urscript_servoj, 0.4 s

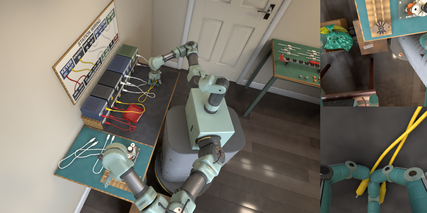R joints 105 100 -121 119 108 -93 82, 275 -511 -1, 0 0 -100, 84 -54 0, 4, tips 0 -15 132, 2 2 132, -11 7 131. L joints 120 48 -93 97 -118 136 -89, 458 281 310, 0 0 -100, 0 -100 0, 142, tips 0 82 147, 71 -41 147, -71 -41 147. Torso joints 261. Base. Camera 352 508 1190, -8 -55 -83, -100 6 5
servoj([1.8407, 1.7380, -2.1074, 2.0795, 1.8808, -1.6206, 1.4319]) # right
rq_move(247) # right
set_thumb([0.000, -0.015, 0.132]) # right
set_index([0.002, 0.002, 0.132]) # right
set_middle([-0.011, 0.007, 0.131]) # right
servoj([2.1017, 0.8455, -1.6246, 1.6934, -2.0579, 2.3696, -1.5600]) # left
rq_move(0) # left
set_thumb([0.000, 0.082, 0.147]) # left
set_index([0.071, -0.041, 0.147]) # left
set_middle([-0.071, -0.041, 0.147]) # left
set_torso([0.261])
set_base([0.000, 0.000, 0.0000])

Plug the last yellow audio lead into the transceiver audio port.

servoj([1.8412, 1.7457, -2.0650, 2.0900, 1.9225, -1.6754, 1.4527]) # right
rq_move(255) # right
set_thumb([0.000, -0.010, 0.129]) # right
set_index([-0.003, -0.002, 0.127]) # right
set_middle([-0.005, 0.003, 0.128]) # right
